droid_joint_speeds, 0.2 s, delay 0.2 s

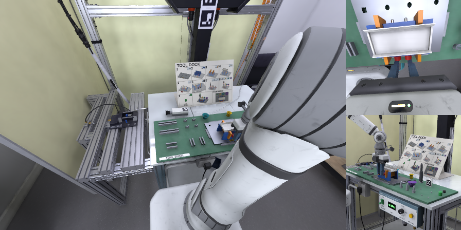R joints 46 -2 131 0 51 -46, 294 -242 70, 0 0 -100, 0 -100 0, 24. Torso joints 387. Camera 4 137 562, 71 -12 -69, -16 -99 0

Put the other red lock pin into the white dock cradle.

[0.05, -0.25, -0.06, 0.01, 0.12, 0.47, 0.79, 0.000]
